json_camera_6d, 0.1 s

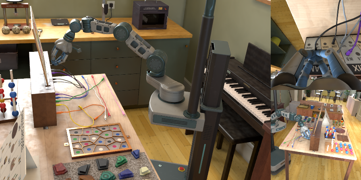R -495 -175 1990, -54 79 29, -43 4 -90, 0, tips 0 -10 159, 13 0 159, 0 7 158, -10 0 159. Base. Camera 925, 7 -89 -45
{"arm": {"position": [-0.495, -0.175, 1.990], "rotation": [0.721, 0.615, -0.319, -0.431, 0.037, -0.902], "gripper": 0.000, "thumb": [0.000, -0.010, 0.159], "index": [0.013, 0.000, 0.159], "middle": [0.000, 0.007, 0.158], "ring": [-0.010, 0.000, 0.159]}, "base": [0.000, 0.000, 0.000]}

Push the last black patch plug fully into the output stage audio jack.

{"arm": {"position": [-0.498, -0.176, 1.988], "rotation": [0.725, 0.615, -0.310, -0.420, 0.039, -0.907], "gripper": 0.000, "thumb": [0.000, 0.009, 0.148], "index": [-0.013, 0.000, 0.144], "middle": [0.000, -0.014, 0.144], "ring": [0.016, 0.000, 0.143]}, "base": [0.000, 0.000, 0.000]}
